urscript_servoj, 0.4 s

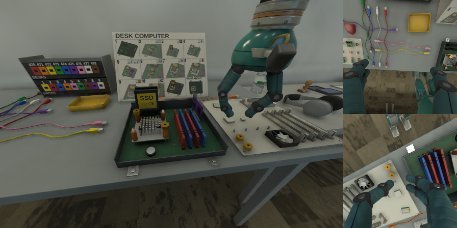R joints 92 70 -84 122 89 -76 6, 394 -197 103, 1 -1 -100, 41 91 0, 25, tips 0 -21 145, 12 20 146, -12 20 147. L joints 99 77 -62 80 -81 107 -62, 511 371 312, 0 1 -100, 0 -100 -1, 126, tips 0 75 145, 12 -74 147, -12 -74 147. Torso joints 467. Base. Head -8 33. Camera 196 -13 235, 83 -12 -54, -14 -99 0
servoj([1.6102, 1.2206, -1.4621, 2.1322, 1.5486, -1.3254, 0.1082]) # right
rq_move(205) # right
set_thumb([0.000, -0.021, 0.145]) # right
set_index([0.012, 0.020, 0.146]) # right
set_middle([-0.012, 0.020, 0.147]) # right
servoj([1.7198, 1.3380, -1.0857, 1.3908, -1.4071, 1.8701, -1.0893]) # left
rq_move(0) # left
set_thumb([0.000, 0.075, 0.145]) # left
set_index([0.012, -0.074, 0.147]) # left
set_middle([-0.012, -0.074, 0.147]) # left
set_torso([0.467])
set_base([0.000, 0.000, 0.0000])
set_head([-0.1412, 0.5748])

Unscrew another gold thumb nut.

servoj([1.6439, 1.0466, -1.4484, 2.0683, 1.5480, -1.3551, 1.0729]) # right
set_thumb([0.000, -0.022, 0.145]) # right
servoj([1.7183, 1.3379, -1.0859, 1.3907, -1.4069, 1.8690, -1.0897]) # left
